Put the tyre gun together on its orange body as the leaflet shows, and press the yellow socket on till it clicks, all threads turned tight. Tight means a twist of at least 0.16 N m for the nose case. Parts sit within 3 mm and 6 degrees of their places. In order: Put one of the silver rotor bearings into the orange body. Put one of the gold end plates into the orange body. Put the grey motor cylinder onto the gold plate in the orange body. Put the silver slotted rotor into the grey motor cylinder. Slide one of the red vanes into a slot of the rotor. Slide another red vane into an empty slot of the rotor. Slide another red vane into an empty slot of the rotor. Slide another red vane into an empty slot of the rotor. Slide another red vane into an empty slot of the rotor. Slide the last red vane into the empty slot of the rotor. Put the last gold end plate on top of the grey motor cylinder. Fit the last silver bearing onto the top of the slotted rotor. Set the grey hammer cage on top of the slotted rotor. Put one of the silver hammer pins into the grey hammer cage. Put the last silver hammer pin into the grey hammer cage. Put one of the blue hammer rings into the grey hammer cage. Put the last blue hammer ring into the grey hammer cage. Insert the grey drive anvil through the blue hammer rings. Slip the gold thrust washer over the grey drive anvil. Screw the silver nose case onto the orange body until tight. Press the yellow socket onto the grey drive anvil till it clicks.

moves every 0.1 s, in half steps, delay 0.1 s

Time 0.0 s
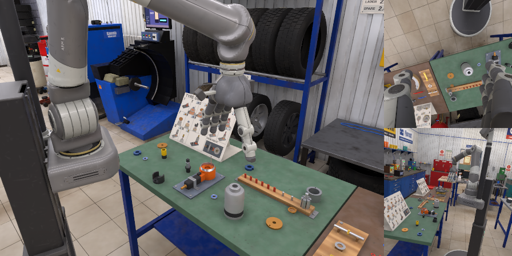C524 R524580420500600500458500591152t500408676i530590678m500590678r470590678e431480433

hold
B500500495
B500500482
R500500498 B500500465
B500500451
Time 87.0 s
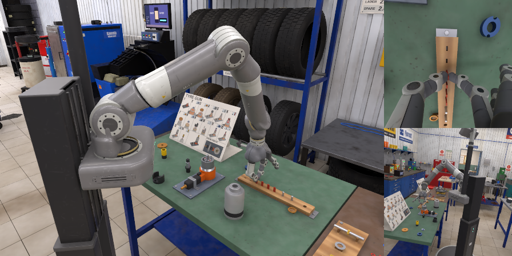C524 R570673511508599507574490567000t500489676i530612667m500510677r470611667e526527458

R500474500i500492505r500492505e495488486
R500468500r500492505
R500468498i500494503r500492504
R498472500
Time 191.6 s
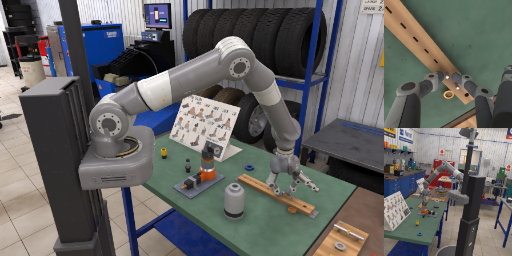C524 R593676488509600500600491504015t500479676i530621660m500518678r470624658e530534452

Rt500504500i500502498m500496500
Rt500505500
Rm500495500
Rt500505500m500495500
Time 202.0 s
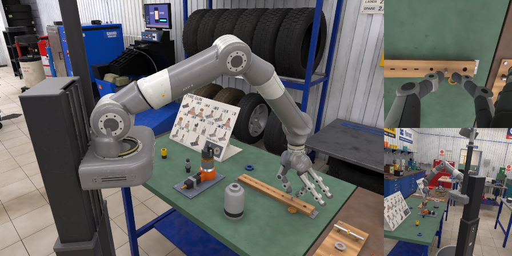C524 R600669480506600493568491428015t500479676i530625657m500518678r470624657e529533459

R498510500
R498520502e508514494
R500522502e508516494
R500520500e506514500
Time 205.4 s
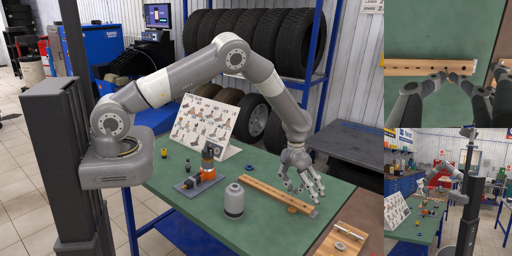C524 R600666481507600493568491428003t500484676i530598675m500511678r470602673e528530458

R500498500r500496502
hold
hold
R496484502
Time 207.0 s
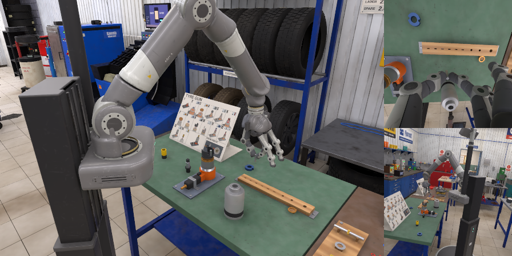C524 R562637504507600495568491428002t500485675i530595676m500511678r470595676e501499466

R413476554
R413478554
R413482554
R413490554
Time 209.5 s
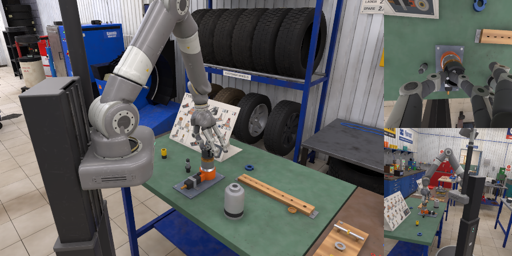C524 R513646535507600495568492427003t500485675i530597675m500511678r470598675e484496487

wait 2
R500502500t500503499i500501500m500495498
Rt500501499m500498499
Rt500499500i500499500m500501500
Rt500498500i500499500m500502500
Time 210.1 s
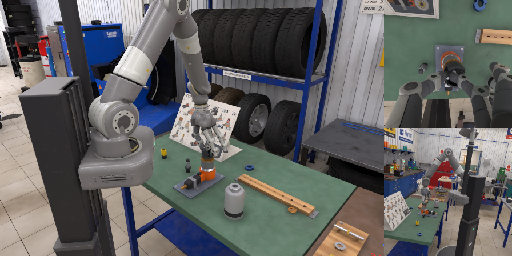C524 R513646535507600495568492427006t500484676i530597675m500513678r470598675e485496487

Rt500497500m500503500
Rt500496500m500503500
Rt500497500i500505498m500504500r500505497
Rt500499500i500516491r500516491
Ri500520488r500518489
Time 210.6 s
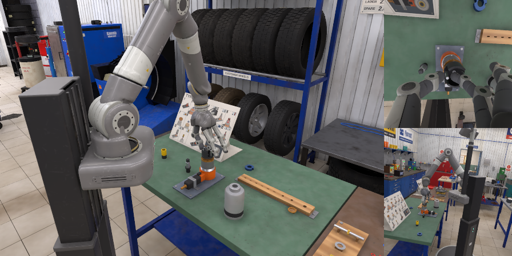C524 R513646535507600495568492427013t500480676i530600674m500516678r470600674e485496487

R500494500i500518488r500516489
R500488500i500512491r500512491
R498480498i500508494r500509493
R498476498
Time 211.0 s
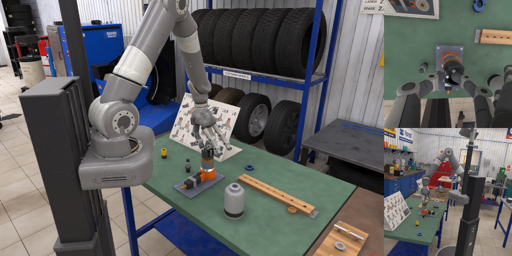C524 R513644535507600495568491427014t500480676i530621660m500517678r470621660e484495486

R500476500i500503498r500502498
R502480500
R502488500r500501499
Ri500501499r500503497
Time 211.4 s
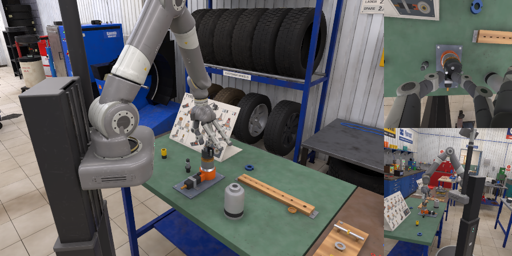C524 R513639535507600495568492427014t500480676i530623658m500517678r470622659e482493484

Ri500502498
hold
Rt500500501
Rt500490504i500503497m500511503
Rt500467508m500534506
Rt500447505m500557503
Rt500442497m500558496
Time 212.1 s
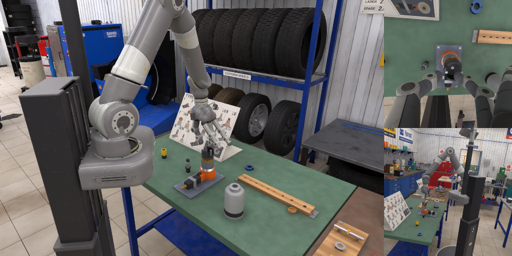C524 R513639535507600495568492427038t500469680i530623659m500531682r470622659e482493483

Rt500454492m500540493
Rt500474493
Rt500488496
Rt500495498
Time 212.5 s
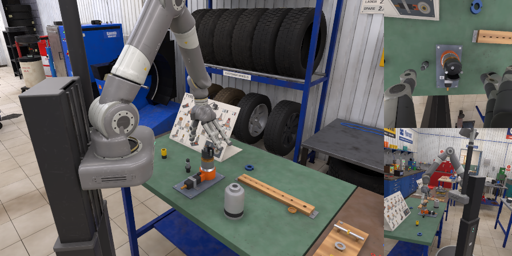C524 R513639535507600495568492427152t500412678i530622659m500588679r470622659e482493483

Rt500502499i500502498m500496500r500502498
R504496500500498500500t500510499m500488500
R510492502500494500500t500510499m500488500
R522494505500490502500t500510499m500490499r500503497
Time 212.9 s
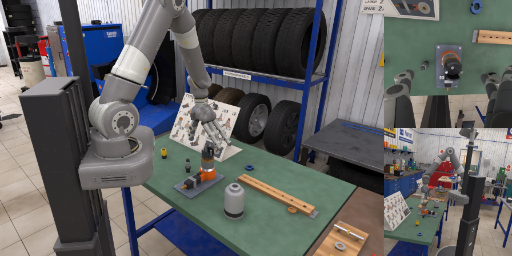C524 R514639535507600495569492428147t500413677i530622660m500584679r470621660e482493483

R532500507500488502500t500508499m500489499
R540504510502486500500t500507500m500489500
R542508510502484500500t500507500m500488500
R542510508500482502500t500507500m500487500
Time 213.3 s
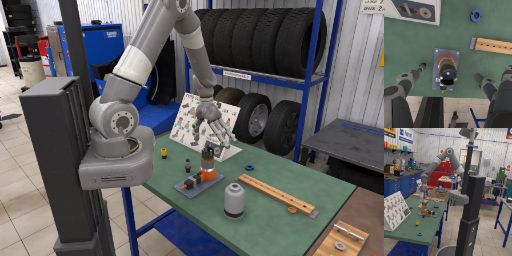C524 R520639537507600496575492435121t500424676i530621660m500569678r470621661e485494483

R542510510500482502500t500508500m500488500
R544512510502480500500t500508500m500488500
R542514510502480500500t500509500m500488498
R540514510502480500500t500509500m500488493
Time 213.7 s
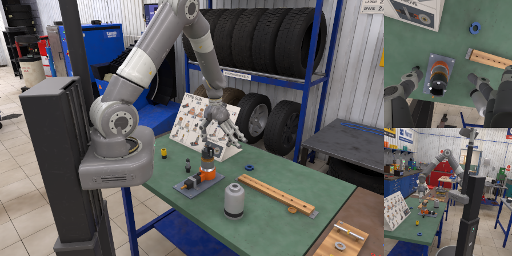C524 R530641539506600497584494447098t500433676i530621660m500554678r470621661e493499483

R540516510500480502500t500510499m500488487
R540516508500478502500t500510500m500489485
R540516510502478500500t500510500m500496493
R540518510502478500500t500510497m500497495e536530494
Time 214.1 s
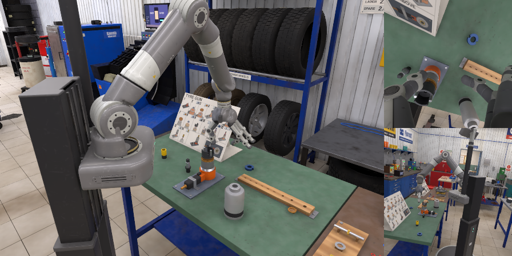C524 R539645541505600498592495461070t500443676i530621660m500537665r470621661e500505483

R538520508500478502500t500512491
R540520508500478502500t500512486m500499498
R538520510502478500500t500511488m500499499
R536522510502478500500t500505498i500502498m500496498r500503497
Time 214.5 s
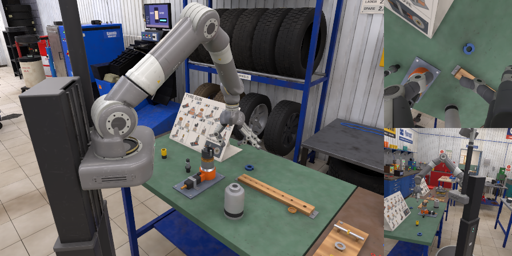C524 R548649543504600499597496478052t500458668i530621660m500534660r470621661e508512482

R536524508500478502500t500496504i500503497m500501500r500504496
R536524508500478502500t500499499
R536526510500478500500t500502495m500501500
R534526508500478500500t500503498i500502498m500495499r500502498
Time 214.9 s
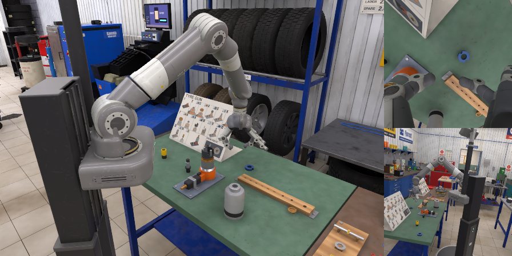C524 R556654545502600500600498495049t500461665i530621661m500533660r470620661e514520483

R534528508500478500500t500501496i500504496m500501500r500505496
R532530507500480500500t500500498m500502501r500503497
R530532507500480500500i500503497r500505496
R528532507500480500500t500500499i500503497r500505496
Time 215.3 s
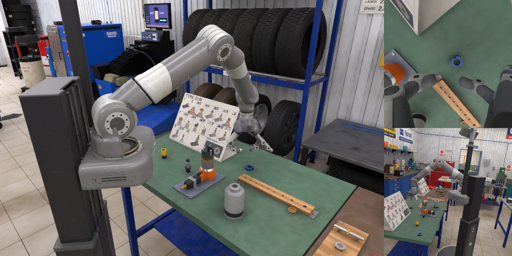C524 R563661547501600500599499512046t500464659i530620661m500533660r470620661e519529484

R524534507500482502500t500500499i500503497
R522538505500484502500i500503497r500503497
R518540503502484500500i500503497
R512536503502486498500i500503497
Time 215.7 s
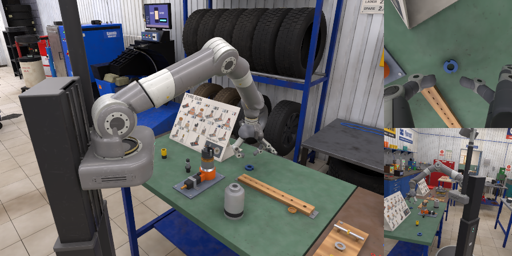C524 R569669549500600500596500527047t500464658i530618663m500534660r470624657e524539485

R508530502500488498500
R504520502500492500500i500505496
R500512500500496500500i500506495
R500506498i500505496
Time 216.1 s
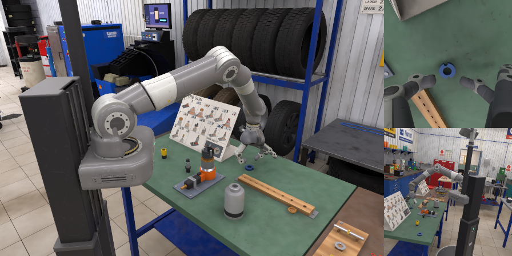C524 R571676549500600500593500536047t500464658i530616664m500534660r470625657e525545486

Ri500505496
Ri500505496
Ri500505496
R500500500
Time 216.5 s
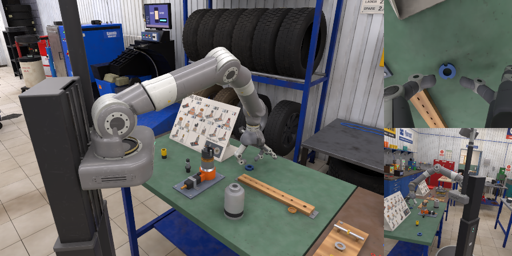C524 R571676549500600500593500536047t500464658i530622660m500534660r470625657e525546487

R500508500
R498518502i500502498
R498524502
R500524500
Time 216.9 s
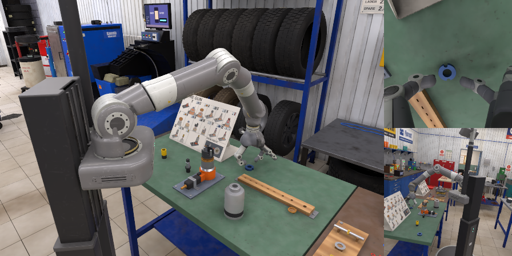C524 R571678549500600500593500536047t500464658i530623659m500534660r470625657e526547487

R500520498
R500514498
R500510500
R500506500
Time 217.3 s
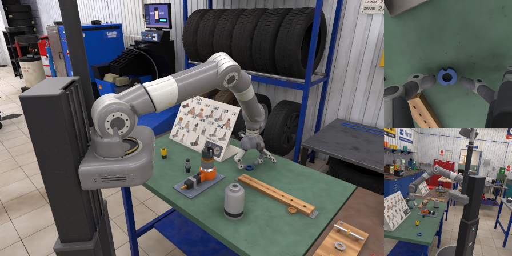C524 R571683549500600500593500536047t500464658i530623659m500534660r470625657e526550488

hold
hold
R500500500t500503500i500502498m500496500
Rt500504500m500495500
Rm500495500
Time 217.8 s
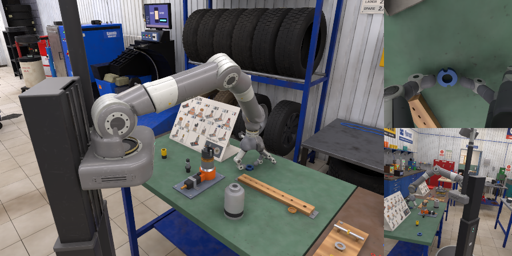C524 R571684549500600500593500536046t500464658i530623659m500533660r470625657e526551488

Rt500506500m500495500
Rm500495500
Rt500499500m500499500
Rt500501499i500502498m500496498r500498501
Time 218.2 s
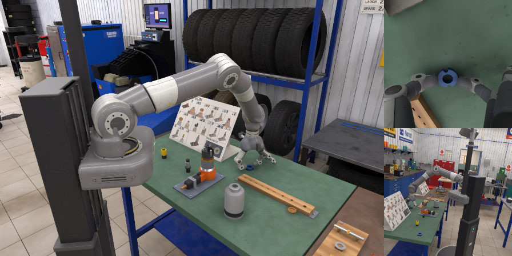C524 R571684549500600500593500536036t500469659i530622659m500528661r470625657e526551488

Rt500503498i500498501m500493497r500493506
Ri500497503m500495498r500493506
Rt500504498i500497502m500495498r500494505
Rt500505498i500498501m500494498r500492506
